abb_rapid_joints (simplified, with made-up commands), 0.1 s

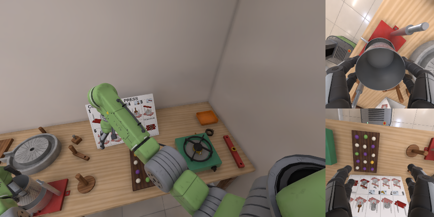R joints -30 19 64 33 110 159 47, 529 64 291, 0 0 -100, -6 100 0, 126, tips 18 -72 147, 18 72 146, -18 73 147, -18 -72 147. L joints 38 13 58 33 132 130 -54, 487 515 174, -1 1 -100, 86 51 -1, 88, tips 19 53 148, 18 -50 147, -18 -50 147, -18 52 147. Torso joints 812. Base. Camera 114 -21 843, 69 -21 -69, -29 -96 0
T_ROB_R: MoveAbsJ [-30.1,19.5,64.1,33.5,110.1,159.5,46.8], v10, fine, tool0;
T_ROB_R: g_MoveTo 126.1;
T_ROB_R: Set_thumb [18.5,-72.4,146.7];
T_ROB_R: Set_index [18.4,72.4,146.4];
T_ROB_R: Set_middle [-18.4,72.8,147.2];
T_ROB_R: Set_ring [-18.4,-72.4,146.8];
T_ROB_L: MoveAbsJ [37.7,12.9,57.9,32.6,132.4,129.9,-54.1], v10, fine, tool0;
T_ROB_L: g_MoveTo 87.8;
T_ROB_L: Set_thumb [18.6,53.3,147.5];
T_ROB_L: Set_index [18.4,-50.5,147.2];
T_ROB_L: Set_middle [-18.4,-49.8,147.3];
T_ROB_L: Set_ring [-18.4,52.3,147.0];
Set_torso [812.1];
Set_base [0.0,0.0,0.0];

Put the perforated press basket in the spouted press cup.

T_ROB_R: MoveAbsJ [-30.1,19.4,64.2,33.5,110.1,159.5,46.8], v10, fine, tool0;
T_ROB_R: Set_thumb [18.5,-72.6,147.4];
T_ROB_R: Set_index [18.4,72.5,146.3];
T_ROB_R: Set_middle [-18.4,72.8,147.1];
T_ROB_R: Set_ring [-18.4,-72.1,146.8];
T_ROB_L: MoveAbsJ [37.7,12.9,53.0,34.5,135.6,124.8,-50.8], v200, fine, tool0;
T_ROB_L: g_MoveTo 73.0;
T_ROB_L: Set_thumb [18.4,40.0,147.9];
T_ROB_L: Set_index [18.4,-26.1,145.8];
T_ROB_L: Set_middle [-18.4,-26.7,145.8];
T_ROB_L: Set_ring [-18.4,25.6,146.0];
Set_base [-0.1,-0.1,0.0];
